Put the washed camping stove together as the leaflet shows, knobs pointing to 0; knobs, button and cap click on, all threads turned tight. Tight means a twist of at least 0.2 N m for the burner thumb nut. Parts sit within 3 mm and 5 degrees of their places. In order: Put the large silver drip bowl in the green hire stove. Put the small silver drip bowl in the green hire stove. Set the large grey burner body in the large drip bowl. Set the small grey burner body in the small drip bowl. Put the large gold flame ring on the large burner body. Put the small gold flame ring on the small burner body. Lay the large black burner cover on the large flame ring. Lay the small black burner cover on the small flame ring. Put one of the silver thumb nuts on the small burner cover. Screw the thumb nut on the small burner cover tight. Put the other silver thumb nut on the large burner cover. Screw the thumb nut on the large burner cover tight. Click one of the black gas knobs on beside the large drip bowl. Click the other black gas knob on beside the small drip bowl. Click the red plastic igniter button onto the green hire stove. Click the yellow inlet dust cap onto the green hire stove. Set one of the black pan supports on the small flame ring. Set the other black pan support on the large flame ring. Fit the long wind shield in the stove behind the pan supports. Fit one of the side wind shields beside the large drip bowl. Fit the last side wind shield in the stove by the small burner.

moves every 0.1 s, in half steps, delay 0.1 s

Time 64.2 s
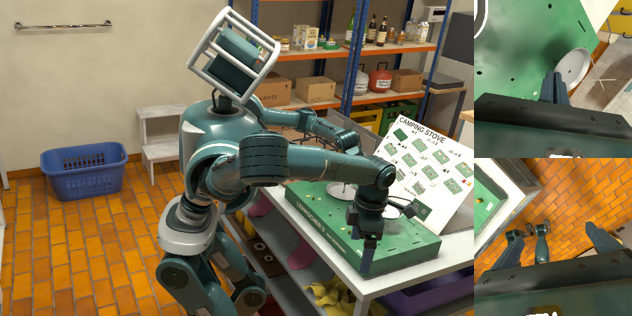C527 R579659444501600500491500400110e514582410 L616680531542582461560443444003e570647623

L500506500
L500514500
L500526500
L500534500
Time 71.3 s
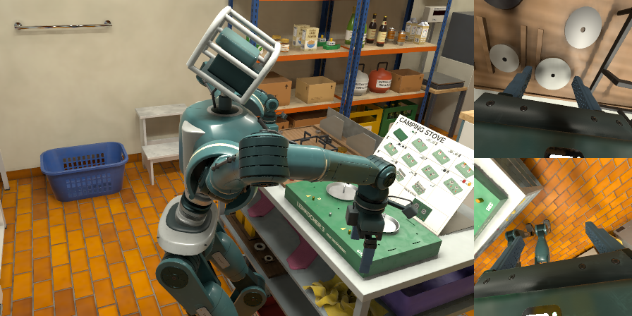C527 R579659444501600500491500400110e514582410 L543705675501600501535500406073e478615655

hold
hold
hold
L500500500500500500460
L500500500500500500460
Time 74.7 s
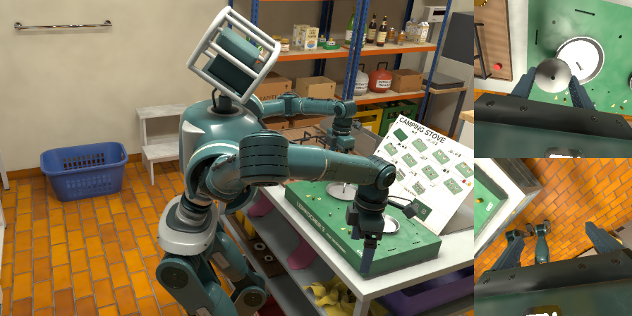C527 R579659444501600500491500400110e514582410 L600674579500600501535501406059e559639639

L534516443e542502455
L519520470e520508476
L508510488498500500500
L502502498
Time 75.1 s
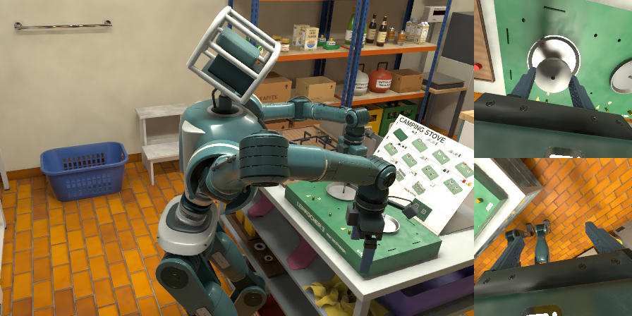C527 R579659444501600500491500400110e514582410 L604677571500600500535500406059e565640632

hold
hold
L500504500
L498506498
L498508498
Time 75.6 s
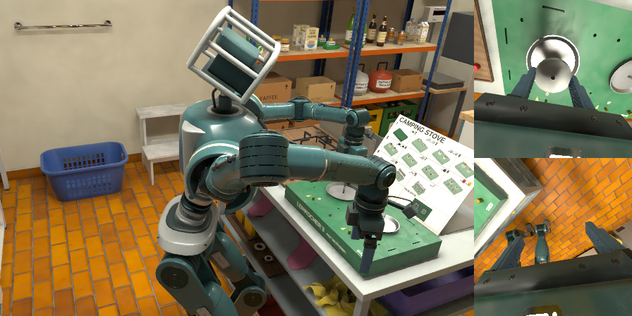C527 R579659444501600500491500400110e514582410 L604677570500600500535500406059e565640632

L500508498502500498500
L500506498
L500502498500500500500
L500506500
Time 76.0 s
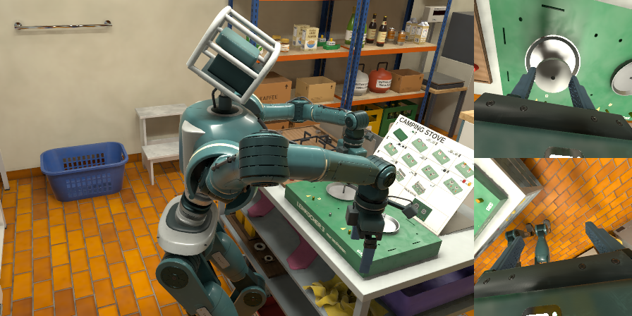C527 R579659444501600500491500400110e514582410 L604679570501600501535500406059e565641632

L500514500
L498524500
L498530500
L500534500
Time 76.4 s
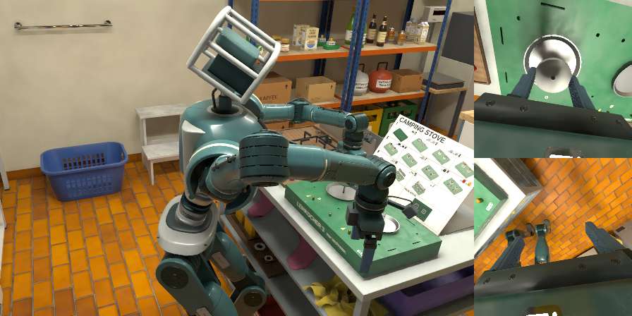C527 R579659444501600500491500400110e514582410 L604683570500600500535500406059e565642633

L500534500
L500532500
L500526500
L500516500
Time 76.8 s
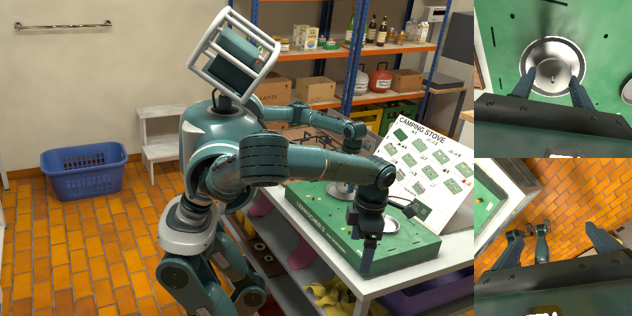C527 R579659444501600500491500400110e514582410 L604689570500600500535500406059e564645633

hold
hold
hold
L500500500500500500511
hold
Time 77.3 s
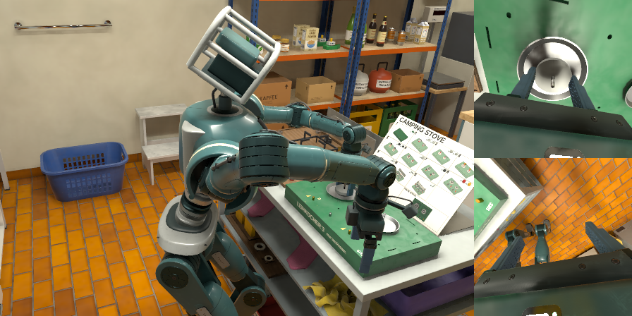C527 R579659444501600500491500400110e514582410 L604691570500600500535500406059e564646633

hold
hold
L500486500
L498460502
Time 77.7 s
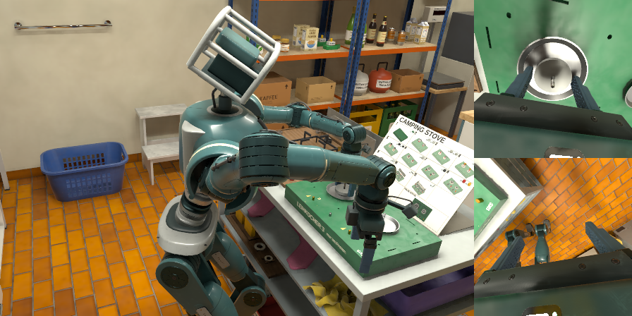C527 R579659444501600500491500400110e514582410 L604691570500600500535500406070e564645633

L491442518500506500500
L476438545500514500500
L463452572500522500500
L452476589500526500500
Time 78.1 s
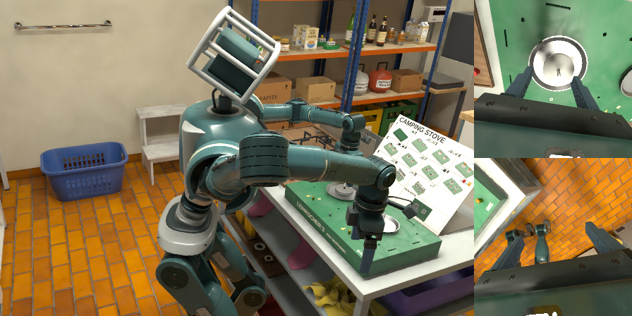C527 R579659443501600500491501400110e514582410 L601679576501600500529500404070e559640640

L448496598500528502500
L446502600500530502500
L446500600500530502500
L446500600500530500500
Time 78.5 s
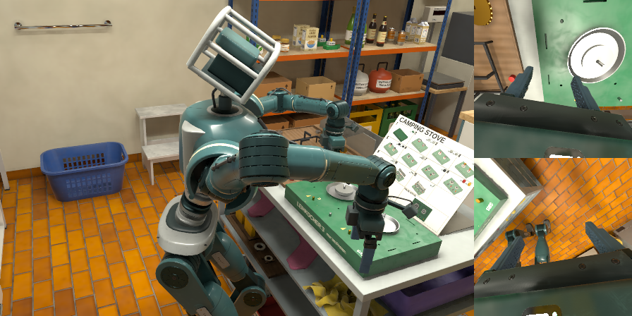C527 R579659444501600500491501400110e514582410 L590678596501600500509500400070e538635654

L448500600500530500500
L448498600500530500500
L446500600500530502500
L446500600500530502500e392454509
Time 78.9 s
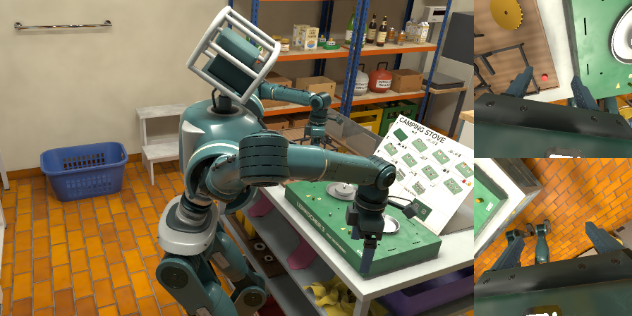C527 R579659444501600501491501400110e514582410 L579678617501600500487500401070e514626661

L446500600500530502500e396460500
L448498600500530500500e405466492
L448500602502530500500e410468487
L448500600500530500500e426476484
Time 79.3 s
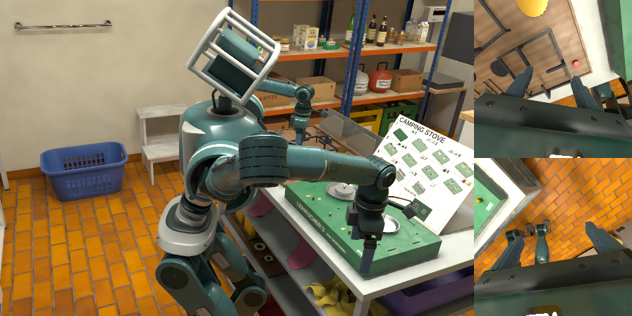C527 R579659444501600500491501400110e514582410 L568678638500600500466500406070e494618660

L446500600500530502500
L448500600500530500500
L446500600502530500500
L448500600502532500500
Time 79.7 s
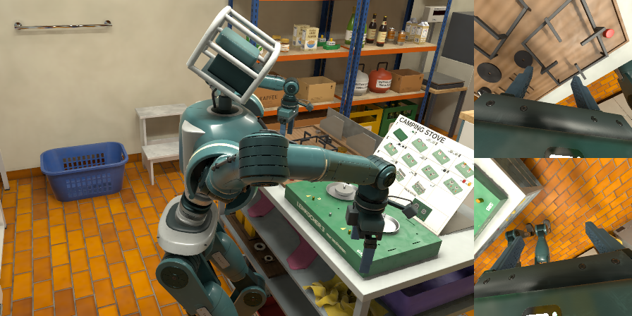C527 R579659444501600500491501400110e514582410 L557678659500600499447499415070e481614656

L448500600502532500500
L446502602500530502500e476502490
L448510598500530502500e487510496
L451526593500528500500
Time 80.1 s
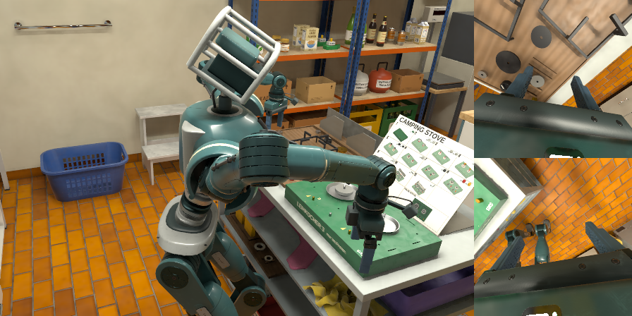C527 R579659444501600500491501400110e514582410 L546678680500600499430500429070e476614654

L458552579502524500500
L472578556502518500500
L486584531
L494574513502504500500
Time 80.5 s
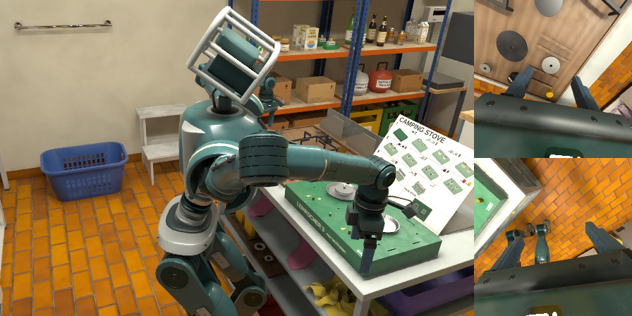C527 R579659444501600500491501400110e514582410 L538690695500600499420500440070e478617655

L498548502
L500522500
L500504500500500500500
hold
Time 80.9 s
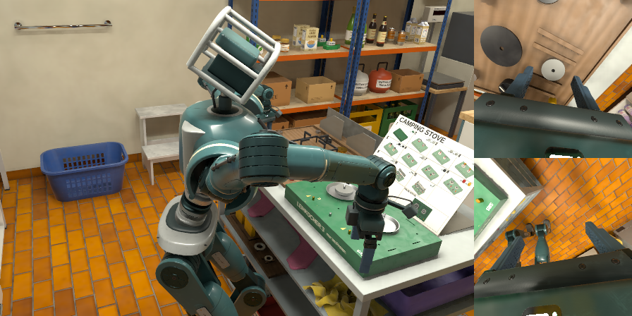C527 R579659444501600500491501400110e514582410 L538699696500600500419500441070e479619656

hold
L502516498500500500486
L502532498500500498500
L502536500
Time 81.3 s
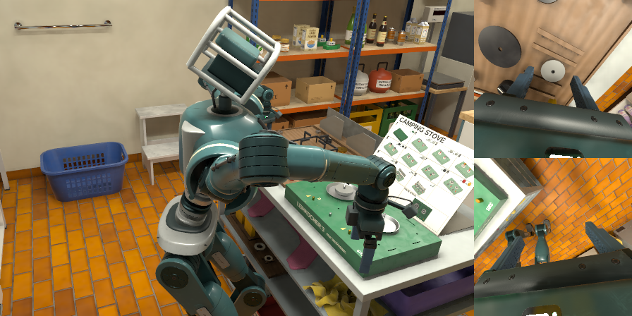C527 R579659444501600500491501400110e514582410 L538702696501600500419500441058e480619656

L500528500
L500516498
L500506500
hold
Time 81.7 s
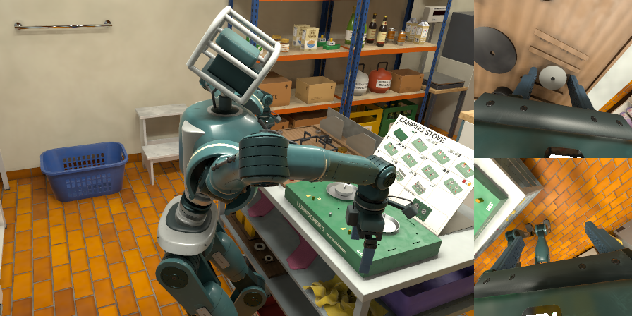C527 R579659444501600500491500400110e514582410 L538706696501600500419501441056e481620657

hold
L500500500500500500460
L500500500500500500460
L500500500500500500460
L500500500500500500460
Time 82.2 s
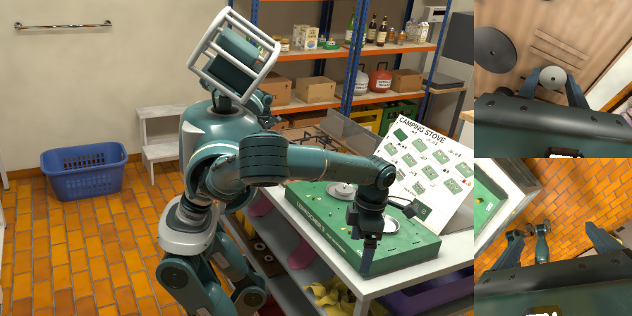C527 R579659444501600500491500400110e514582410 L538706696501600500419501441045e481620657

L500496500500500500490
L500474500500500500490
L500446498500500500490
L503418493e478486490
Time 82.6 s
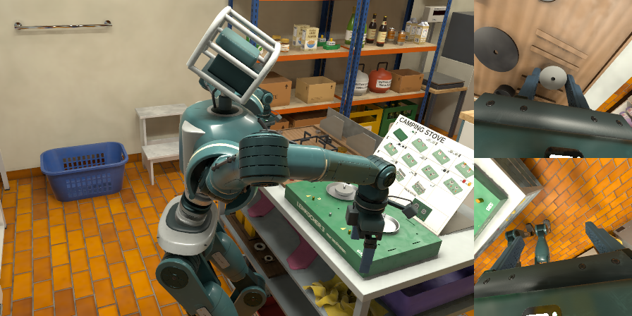C527 R579659444501600500491500400110e514582410 L538701696501600500419501441045e479619656

L507400484e475486488
L518400466500496500500
L528412444500492500500
L540438423500490500500
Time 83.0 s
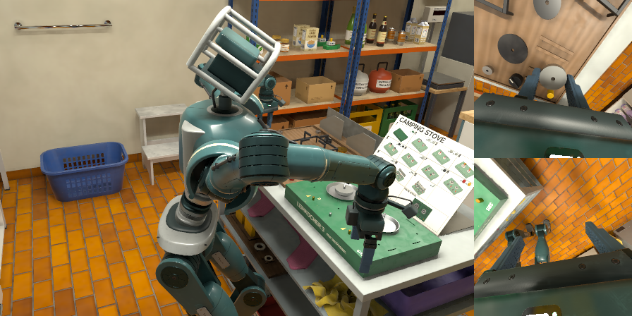C527 R579659444501600500491500400110e514582410 L541681689501600500421501439045e475615654

L547462407498488500500
L552484398498488500500
L553496396498488500500
L553500396498488500500
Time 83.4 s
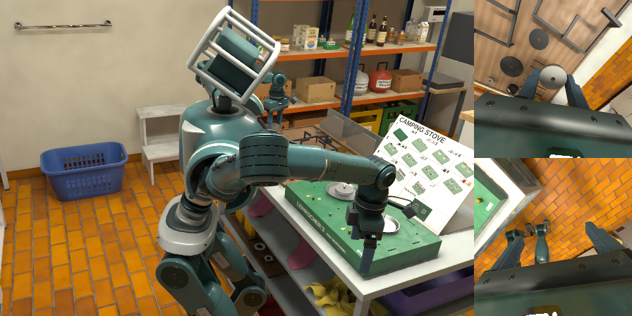C527 R579659444501600500491500400110e514582410 L551676669501600501426501433045e477613654

L553500396498486500500e540510517
L551500396498486500500e549516519
L552500398500486500500e559522521
L554500398500488500500
